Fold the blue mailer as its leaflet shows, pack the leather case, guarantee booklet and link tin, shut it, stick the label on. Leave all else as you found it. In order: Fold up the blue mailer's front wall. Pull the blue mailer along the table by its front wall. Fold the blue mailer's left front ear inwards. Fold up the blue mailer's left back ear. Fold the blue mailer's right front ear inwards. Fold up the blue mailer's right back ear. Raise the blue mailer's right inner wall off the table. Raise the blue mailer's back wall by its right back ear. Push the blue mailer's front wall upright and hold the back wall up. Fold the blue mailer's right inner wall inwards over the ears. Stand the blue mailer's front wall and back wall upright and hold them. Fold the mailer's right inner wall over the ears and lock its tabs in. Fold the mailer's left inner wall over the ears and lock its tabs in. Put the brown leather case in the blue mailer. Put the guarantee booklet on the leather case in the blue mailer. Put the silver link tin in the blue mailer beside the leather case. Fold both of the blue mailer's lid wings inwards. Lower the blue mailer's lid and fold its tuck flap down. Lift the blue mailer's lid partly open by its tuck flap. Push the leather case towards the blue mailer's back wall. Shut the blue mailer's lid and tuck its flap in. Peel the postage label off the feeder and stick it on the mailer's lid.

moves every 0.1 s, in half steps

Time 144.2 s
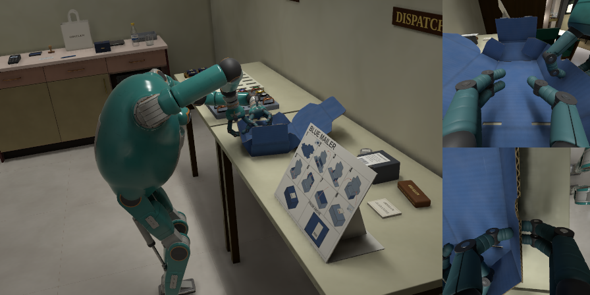C525 R500715746517599501402517491002t500488630i512506631m488507631e496618681 L529707757509521403401509493036t500527646i512474647m488473646e451691830

Rt500500499i500499499m500499499
Rt500506495i500494496m500494496
Rt500513490i500489492m500489492
Rt500518487i500485490m500486490
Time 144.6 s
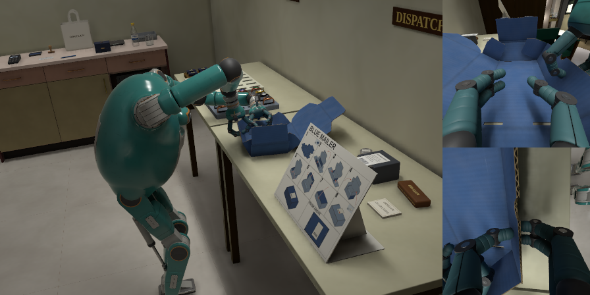C525 R501715746517598501402517491000t500489629i512505630m488505630e496618681 L529707757509521403401509493036t500527646i512474647m488473646e451691830

Ri500486491
Rm500486492
hold
Rm500487492 L500494500t500505499i500494500m500495500
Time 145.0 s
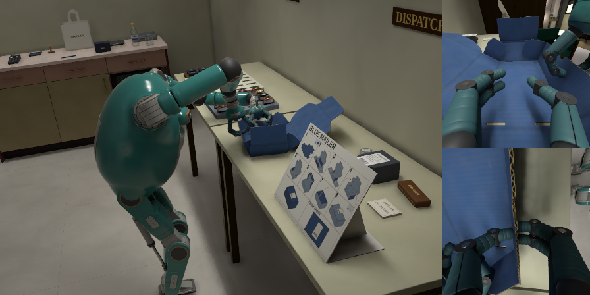C525 R501715746518598501402518491000t500489629i512504630m488504630e496618681 L529707757509521403401509493036t500527646i512474647m488473646e451691830

L500476502t500507499i500493500m500494500
L502460504i500494500e504476516
Re498498502 L500454504t500503500m500497500e504474516
R502502500500500504500 L502454504
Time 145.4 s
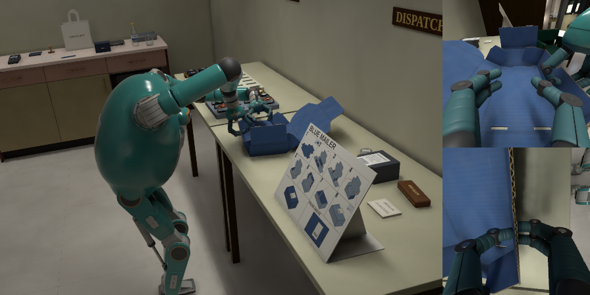C525 R501715746518598501402518491000t500489629i512504630m488504630e496618681 L529700758509521403401509493049t500534645i512468647m488468646e451687833

R508498496500500512500 L508456508500498504500
R516494490500498518500 L516460512500496508500
R523494479498496518500 L524470515498496510500
R525496469498494514500 L530482519498494512500
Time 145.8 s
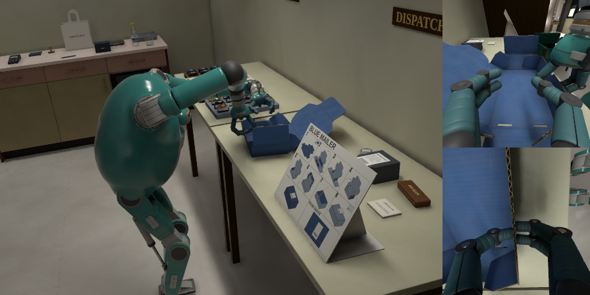C525 R504713744507600500401506489000t500489629i512504630m488504630e498621677 L533692761510521403401503490050t500534645i512467647m488467646e453683833

R521498465500494510500 L534488519498492514500
R517502466500496508500 L534492519498492516500
R511508476498496506500 L534494519498492516500
R506512490e500500496 L535494521498492516500
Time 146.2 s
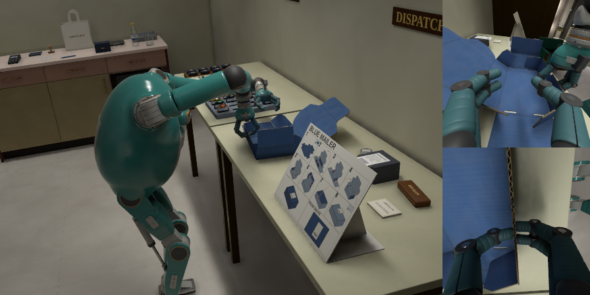C525 R507714738501600500401501485000t500489629i512504630m488504629e500623670 L541690765514521403402491484050t500534645i512467647m488467646e458680831

R502508496e500500502 L535494523498492516500
Re500500500 L535494521498492514500
L536496519498492514500
L532494517498494514500
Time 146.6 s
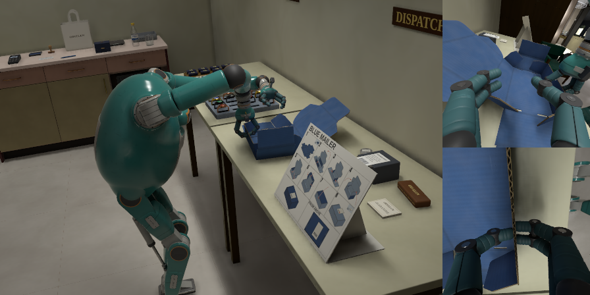C525 R507714738502600500401502485000t500489629i512504629m488504629e500622670 L548688770517520404404480479050t500534645i512467647m488467646e463677828

L518496510
hold
hold
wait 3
L502502498
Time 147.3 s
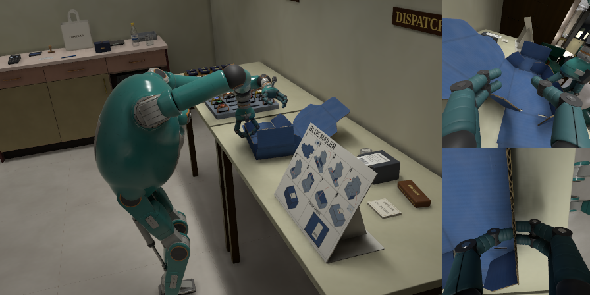C525 R507714738502600500401502485000t500489629i512504629m488504629e500622670 L549688771517521404405478479050t500534645i512467647m488467646e465676826

hold
hold
hold
L520520483500498502500t500506500i500494500m500494500
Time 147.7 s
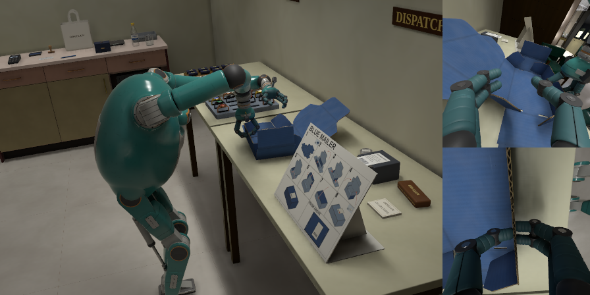C525 R507714738502600500401502485000t500489629i512504629m488504629e500622670 L550688770517521404405478478050t500534645i512467647m488467646e465676826

L537540465
Rt500518487i500487493m500488493 L529546457500500504500
L511542462
L487530472500498498500
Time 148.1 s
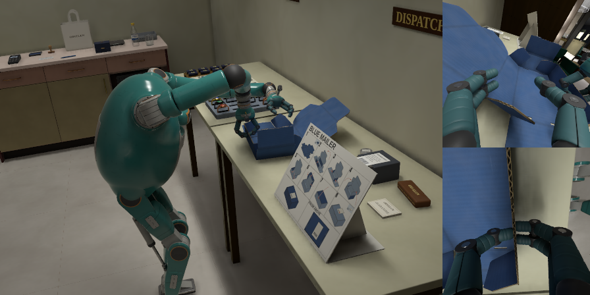C525 R507714738502600500401502485000t500489629i512504630m488504629e500622670 L554698762517521404405476478061t500540645i512462647m488462646e470678817

L467518479500500494500i500499500e465524535
L458506491502502488500
L456498493504504484500
L454496493504506484500
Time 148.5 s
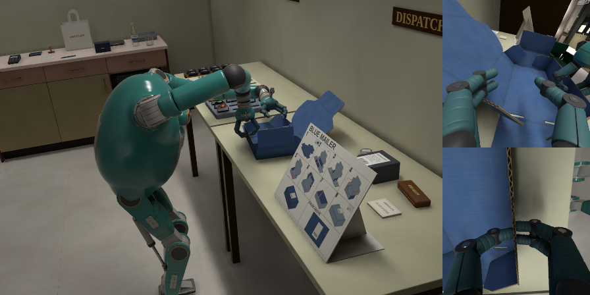C525 R507714738502600500401502485000t500489629i512504630m488504630e500622670 L545698759517521404403486480062t500540645i512461647m488460646e462683825

L454502493504506484500
L454506495502506482500
L454512495502506482500
L456516495502506482500m500502501
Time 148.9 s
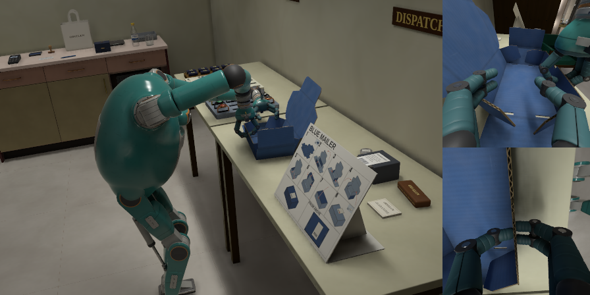C525 R507714738502600500401502485000t500489629i512504630m488504630e500622670 L535699758516521404401500483062t500540645i512461647m488460646e454686831

L460518495502504484500
L476514497500502492500
L492508500500502498500m500503500
hold
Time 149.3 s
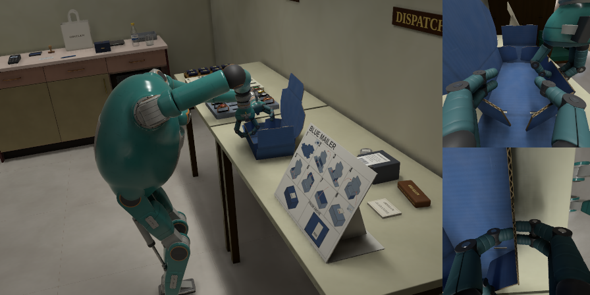C525 R507714738502600500401502485000t500489629i512504630m488504630e500622670 L531701758516521404401508485062t500540645i512461647m488460647e449689833

hold
L500510498
L498514498m500503500
L496518498
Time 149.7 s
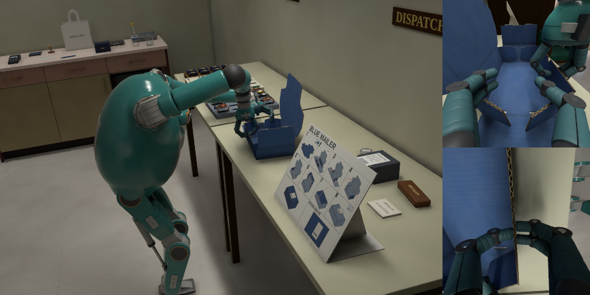C525 R507714738502600500401502485000t500489629i512504630m488504630e500622670 L530702757516521404401508485061t500540645i512461647m488462647e449689833

L496520496
L500522492
L502520490
L502520492500502504500m500499499
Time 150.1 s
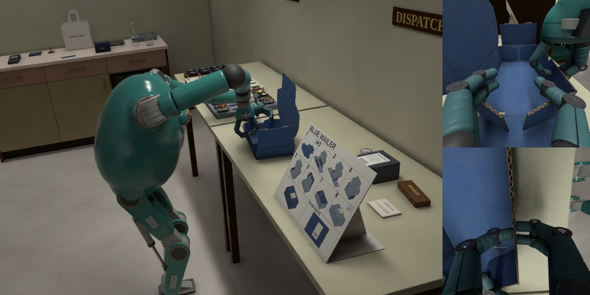C525 R507714738502600500401502485000t500489629i512504630m488504630e500622670 L530703756516521404401509485060t500539645i512461647m488463647e448690833

Le504500496
Lm500498500
hold
Lm500498500
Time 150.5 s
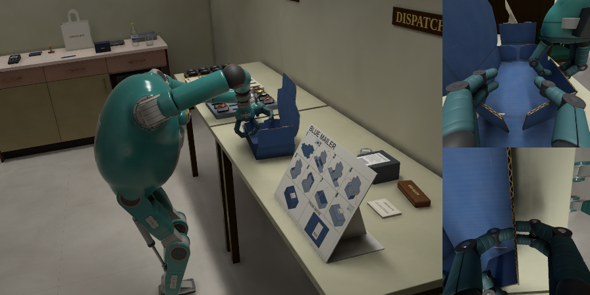C525 R507714738502600500401502485000t500489629i512504630m488504630e500622670 L530703756516522404401509486060t500539645i512461647m488462646e449689833

hold
L502518498t500502500
R500504498t500517487i500488493m500488494 L502518496498500506500t500502501m500499501
Rt500509494i500494497m500494497
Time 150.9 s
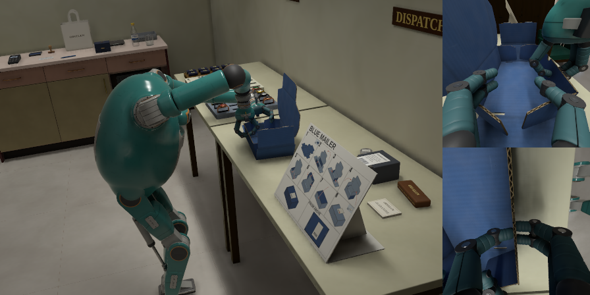C525 R507714738502600500401502485000t500489629i512504630m488504630e500622670 L530703755515522404401508486062t500540646i512461647m488460646e449689833

Rt500499500i500499500m500499500 L502518496498500506500
R500504498t500498500i500501500m500501500
Rt500500499 Lt500501500
R502476500t500500499i500501500m500501500
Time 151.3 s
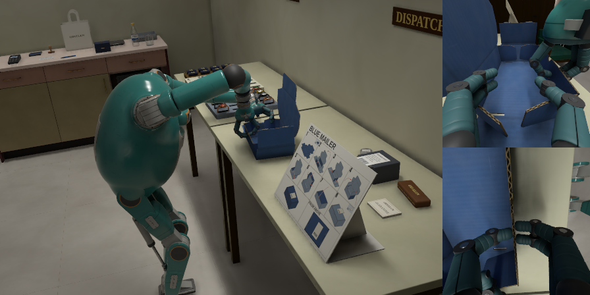C525 R507714738501600499401501485001t500487629i512505630m488505630e500622670 L530703755515522404401507486063t500540646i512461647m488460647e450689833

R502432502502500498500t500498500i500503500m500503500
R504404494502506498500t500488501i500516500m500516500 L500518500t500501499m500501500
R509404480502516498500t500481501i500524499m500524499e481444466
R517424456504532500500t500482502i500521500m500521500e481450450
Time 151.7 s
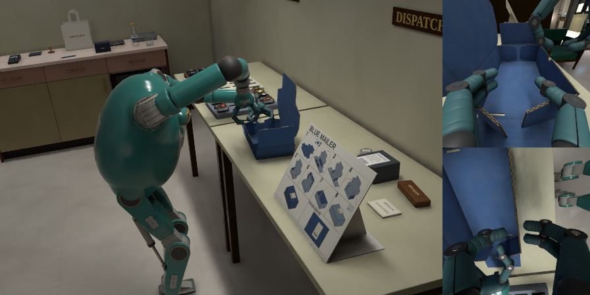C525 R508697736503600501401503490025t500477630i512518630m488518630e497613664 L530703755515522404401507486062t500540645i512461647m488460647e450689833

R528444431506550502500t500490501i500513500e482460428 Lt500501500
R534458415506562502500
R536462409506564502500
R534466409506564502500e474482415
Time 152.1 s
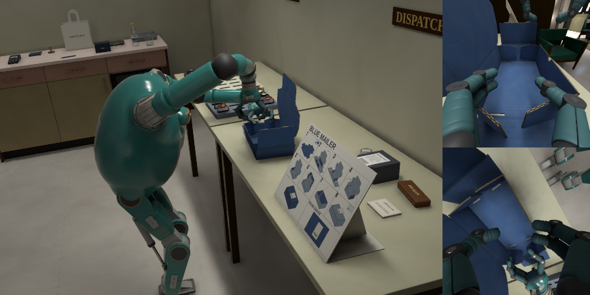C525 R515685717503600504408502538047t500467631i512531630m488531630e493606647 L530703755515522404401507486062t500541645i512461647m488461647e450689833

R536470409508562502500t500501499e470486417
R536476405510562502500e466490417 Lt500500501m500501499
R536486403512560504500e464500415 Lt500500501
R536492403514556502500e462508415 Lt500499500
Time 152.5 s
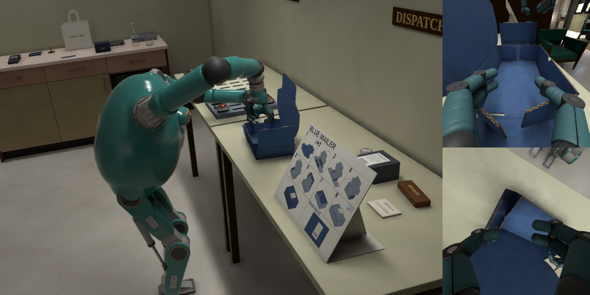C525 R523680697505599510434495575046t500468630i512531630m488531630e486604628 L530703755515522404401507486061t500540646i512461647m488461646e450689833

R537502401514552500500e462518417 Lt500500499
R537504401516552500500e458520421
R535510401516552502500e456522427 Lm500500501
R532522413518546500500 L500518500t500501500
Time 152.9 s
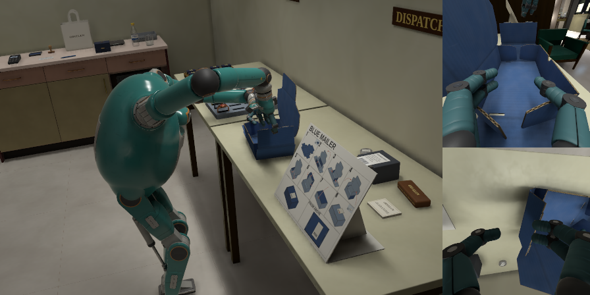C525 R531681676510597520468484593046t500468630i512531630m488531630e477608611 L530703755515522404401507486061t500539645i512461647m488461646e449688833

R526546435520536503500
R517560464520522503500
R510562494516508500500 Lm500501500
R504550508512500500500 Lt500502501
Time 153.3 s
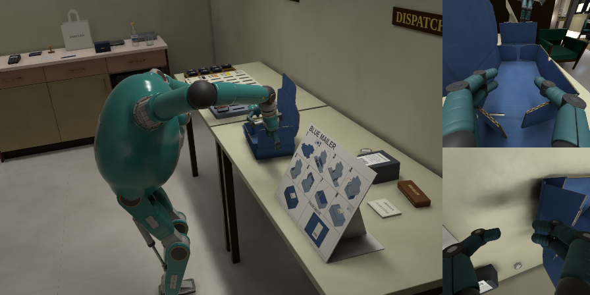C525 R534693670512594532481471594046t500468630i512531630m488531630e473616603 L530703755515522404401507486061t500540645i512461647m488461647e449688833

R500534510 Lm500501500
R502518504504498500500
R502508502
hold
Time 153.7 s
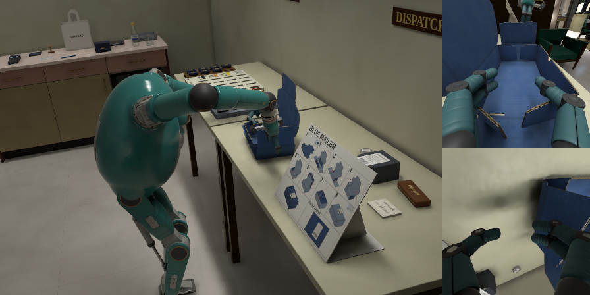C525 R534696671511593535480468593046t500468630i512531630m488531630e474618603 L530703755515522404401507486062t500541646i512461647m488461647e449688833

hold
hold
hold
R502500500
Lt500500499
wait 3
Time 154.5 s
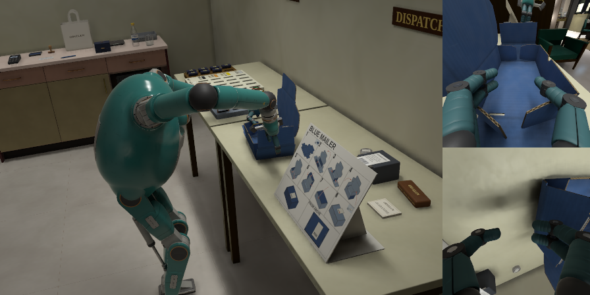C525 R534696671511593534480468593046t500468630i512531630m488531630e474618603 L530703755515522404401507486061t500540645i512461647m488461647e449688833

R503506520506500502500 L500518498492500504500
R505510538512500502500e516502514 L500516496488500504500
R503512546516498502500 L502516496486500504500
R501508544520498501500 L502516498486500504500t500501501
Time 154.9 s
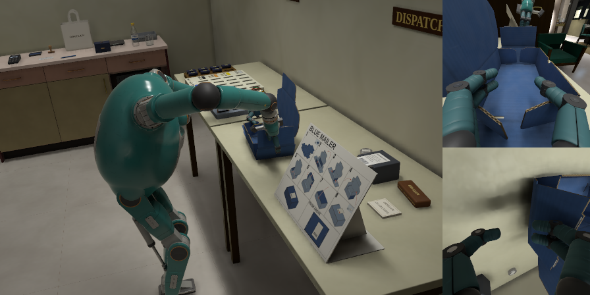C525 R534697677510591540481463591046t500468630i512531630m488531630e477619605 L530703754515518403401507486061t500540645i512461647m488461647e449691832

R501506542522498503500
R499510540522496503500
R499512540524496503500
R499514540524496503500
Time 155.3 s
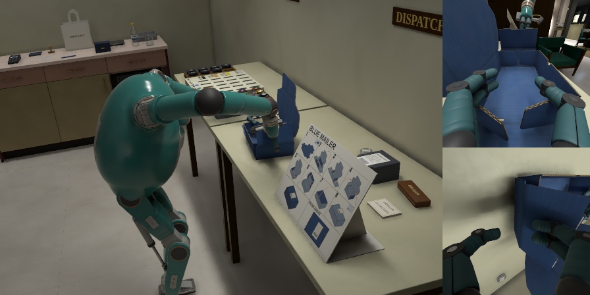C525 R534698687507582556479446582046t500468630i512531630m488531630e479624604 L530702754516514402401507485061t500540646i512461647m488462647e449692831

R499514540524496503500
R499516540522496503500
R497518540520496503500
R493520540518496502500i500500501
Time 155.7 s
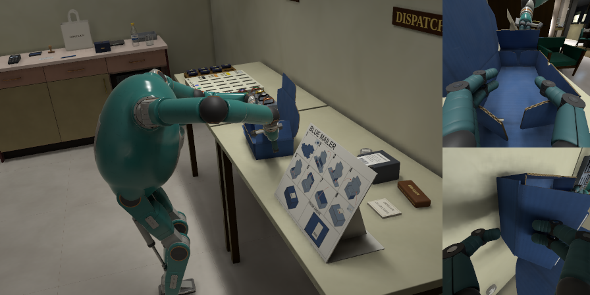C525 R532701696503572569479433571046t500468630i512531630m488531630e482631605 L530702754516514402401507485061t500540646i512461647m488462647e449692831

R493522538512496502500 Lm500499500
R497524534506498500500
R497518522 Lt500500499
hold
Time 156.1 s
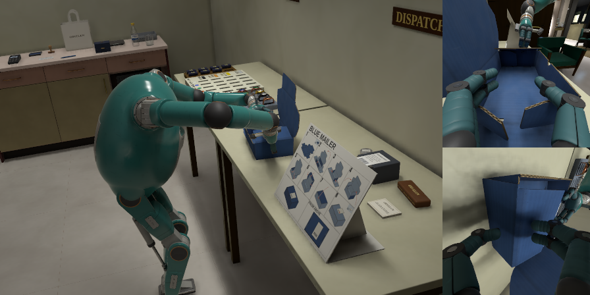C525 R531705703501567574478428566046t500468630i512530630m488531630e485636607 L530702754516514402401507485061t500540646i512461647m488462647e449692831

Ri500502502
Lt500501500
R500506502i500502502
R500514506i500502502 Lm500499500
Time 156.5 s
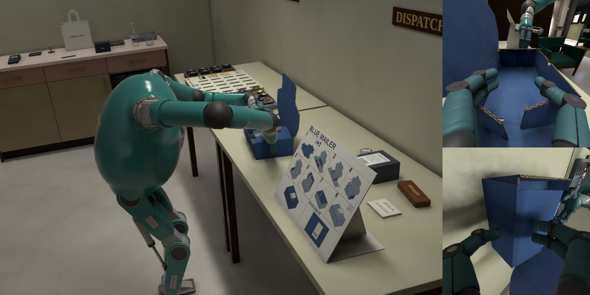C525 R531705703501567574478428566046t500468630i512530630m488531630e485636607 L530702754516514402401507485061t500540645i512461647m488462647e449692831

R500522508496500500500t500503500i500501501m500496500 L502520498
R500528506492502500500
R502526504488502498500t500506500m500495500
R502526502482504498500t500502499i500498500m500499500 Lt500501501
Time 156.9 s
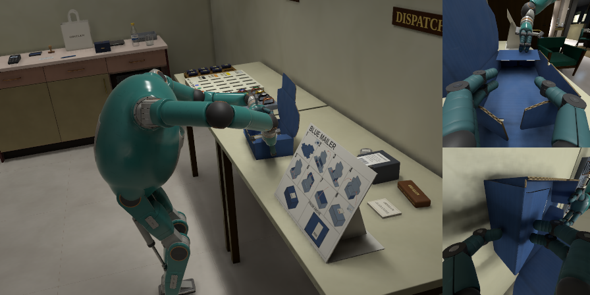C525 R531709704502570571478431569042t500471630i512532631m488528630e487636609 L530702754516514402401507485061t500540645i512461647m488461647e449692831

R500526500474504497500t500502499i500496499m500499500 L500520500496502506500m500498501
R496524500470504499500t500501499i500497499 Lm500498500
R494522500468504501500 L502520500m500499500
R494520500468504501500t500502500i500497500m500497500
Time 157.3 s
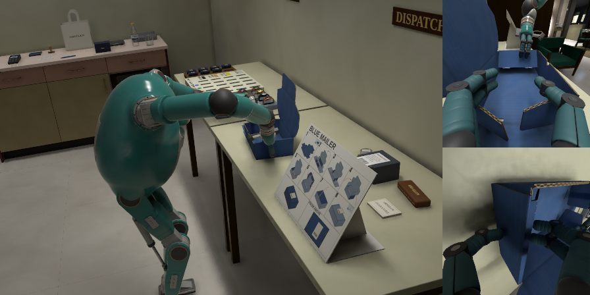C525 R530713704505583556479446581040t500473629i512531630m488529630e490627617 L530702754515513402401507486062t500540646i512461647m488461647e449693831

R494520500468504501500t500502499i500496499m500496499e518444566
R492520500468506501500t500503499e518450572 Lt500502500
R494520502466506501500t500503499i500496499m500496499e516462568
R492522502466504501500t500504499i500496500m500496499e516480560 Lt500501499
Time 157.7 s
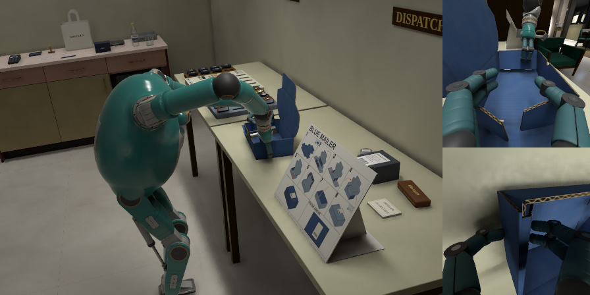C525 R528717704506593535483466593036t500474628i512528629m488527629e494618631 L530702754515513402401507486062t500540646i512461647m488461647e449692830

R494520502468504501500t500504499m500496499e517492556
R492520504468504501500t500505499i500497500m500495500e515496552
R494516504470504499500t500505499i500497500m500495500
R498510504482504500500t500506499i500496500
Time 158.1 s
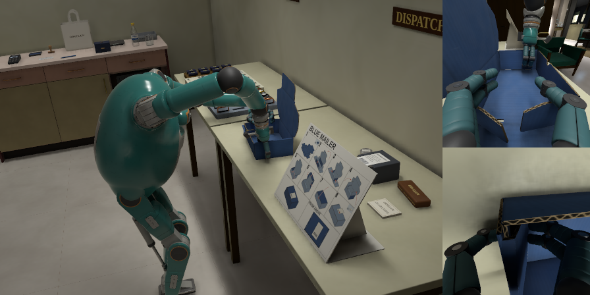C525 R526721703507599515484486598032t500476628i512525629m488524629e497616642 L530702754515513402401507486062t500540645i512461647m488461647e449692830

R500504502492502500500t500507498i500495499m500495499
R500500500496500500500t500508498i500495499 Lm500501500
Rt500509498i500496499m500495499
R502498500498500500500t500509497i500495499m500494499
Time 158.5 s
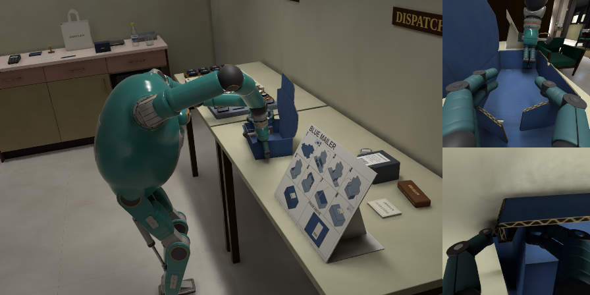C525 R526722702507599508485493599024t500479628i512521629m488520629e497616644 L530702754515513402401507486062t500540645i512461647m488461647e449692830

R504496500t500509497i500495499m500494499 Lt500501501
R504496502498500500500t500510496i500494498m500493498
R504496500t500511495i500493497m500492497
R504494500498500498500t500511495i500492497m500491497
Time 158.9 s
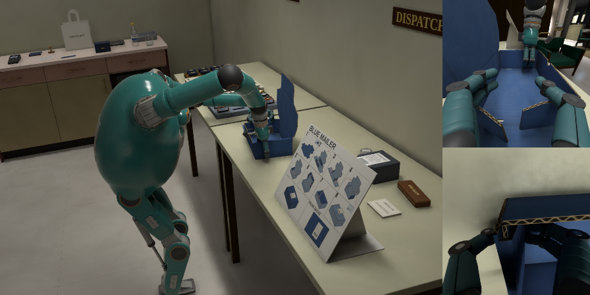C525 R526721702507600507485495599021t500481628i512519629m488519630e497615645 L530702754515513402401507486062t500541646i512461647m488461647e449692830

R504494500496500498500t500512494i500492497m500491497 Lt500499500
R504496500t500512494i500492497m500491497 Lm500499500
R504498498498502500500t500512494i500492497m500491497
R504498500t500513493i500492496m500490496
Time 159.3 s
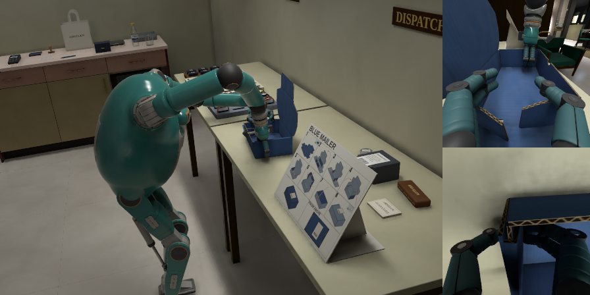C525 R526720701508600505486497599015t500484628i512516629m488516629e497614645 L530702754515513402401507486061t500540646i512461647m488461647e449692830

Rt500513493i500491496m500490496
Rt500513492m500490496 Lt500500499
R504498504t500514492i500492496m500490496
Rt500514492i500492497m500491497
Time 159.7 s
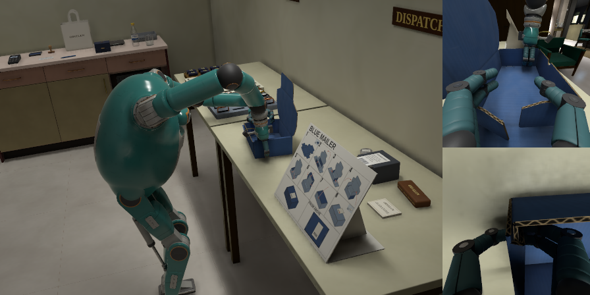C525 R526720701508600504486497599008t500487627i512512627m488512628e497614645 L530702754515513402401507486061t500539645i512461647m488461647e449692830

Rt500514492i500493497m500491497 Lt500501500
Rt500514492i500492497m500491496
Rt500515490i500491496m500489495 L500514504500500506500
R504500504t500516490i500490496 L500494512508504510500t500501500
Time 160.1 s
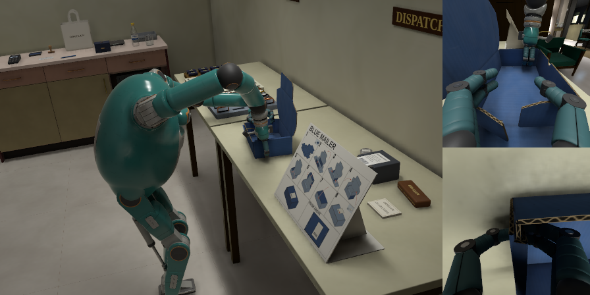C525 R526720701508600504486497599005t500489628i512510628m488510629e497614645 L530702754515514402401507486061t500540645i512461647m488461647e449692831

R504502502t500517489m500488494 L499474526516506514500
R502504498t500517488i500488494m500487493 L497468550530504515500
R500504494m500486493 L492482572542502511500
Re502508494 L490514576544502507500
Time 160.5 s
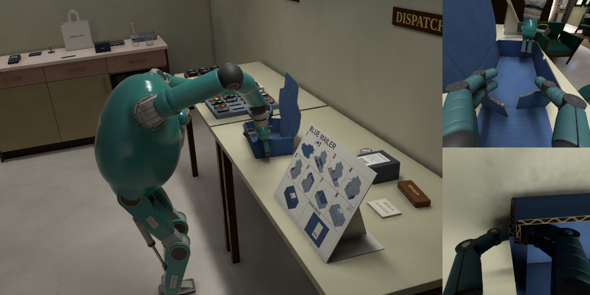C525 R526721701508600504486497599004t500490629i512511629m488511630e497615645 L529698762511532406401501489062t500540645i512461647m488460647e450679838

R500504498 L492540560542500505500m500501500
L500558518532500505500e506478504
L505560476518500502500e516500488
L505550446508500502500
